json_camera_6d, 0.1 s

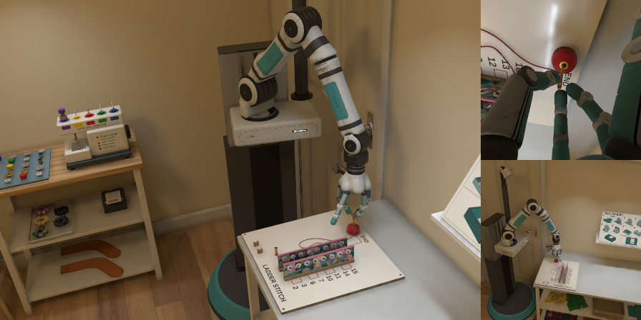R 380 172 1709, 5 91 41, 89 14 -43, 14, tips 0 -16 147, 111 -36 131, 9 12 147, -9 12 147, -112 -37 130. Base. Camera 1095, -9 -87 -48
{"arm": {"position": [0.380, 0.172, 1.709], "rotation": [0.445, -0.393, 0.805, 0.894, 0.140, -0.425], "gripper": 0.014, "thumb": [0.000, -0.016, 0.147], "index": [0.111, -0.036, 0.131], "middle": [0.009, 0.012, 0.147], "ring": [-0.009, 0.012, 0.147], "little": [-0.112, -0.037, 0.130]}, "base": [0.000, 0.000, 0.000]}

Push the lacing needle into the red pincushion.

{"arm": {"position": [0.378, 0.171, 1.706], "rotation": [0.444, -0.393, 0.805, 0.894, 0.141, -0.425], "gripper": 0.015, "thumb": [0.000, -0.015, 0.147], "index": [0.114, -0.037, 0.128], "middle": [0.009, 0.012, 0.147], "ring": [-0.009, 0.012, 0.147], "little": [-0.114, -0.037, 0.128]}, "base": [0.000, 0.000, 0.000]}
